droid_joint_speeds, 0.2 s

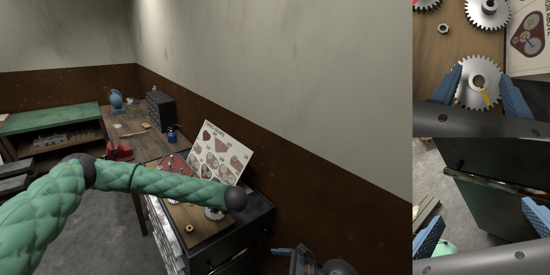R joints -17 28 -2 128 68 -67 128, 515 -204 9, 35 74 -57, 92 -40 4, 110. L joints 76 23 -103 110 -144 98 120, 725 -2 80, 57 30 -77, 47 -88 0, 53. Torso joints 904. Base. Camera 152 3 730, 87 5 -49, 6 -100 0

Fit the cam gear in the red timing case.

[0.00, 0.00, 0.00, 0.00, 0.00, 0.00, 0.00, 0.00, -0.04, 0.00, -0.03, -0.06, -0.05, -0.06, -0.01, 0.55, 0.000, 0.000, 0.000, 0.00]
